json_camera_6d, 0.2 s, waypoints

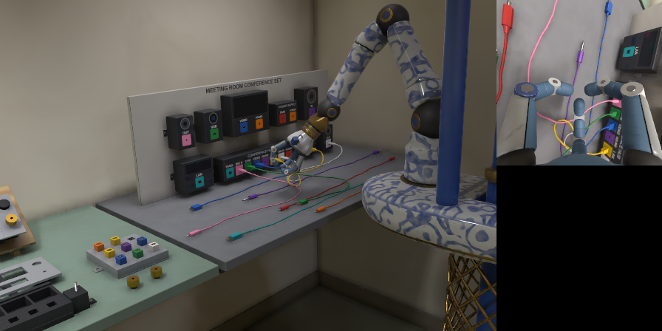R 101 12 1598, -62 76 20, -45 -56 70, 19, tips 0 -18 132, 15 9 133, -15 9 133. Base. Camera 526, -5 -96 -26
{"arm": {"position": [0.101, 0.012, 1.598], "rotation": [-0.636, -0.345, -0.690, -0.454, -0.556, 0.696], "gripper": 0.019, "thumb": [0.000, -0.018, 0.132], "index": [0.015, 0.009, 0.133], "middle": [-0.015, 0.009, 0.133]}, "base": [0.000, 0.000, 0.000]}

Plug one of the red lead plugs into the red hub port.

{"arm": {"position": [0.110, 0.025, 1.571], "rotation": [-0.548, -0.320, -0.773, -0.592, -0.504, 0.629], "gripper": 0.019, "thumb": [0.000, -0.018, 0.132], "index": [0.015, 0.009, 0.133], "middle": [-0.015, 0.009, 0.133]}, "base": [0.000, 0.000, 0.000]}
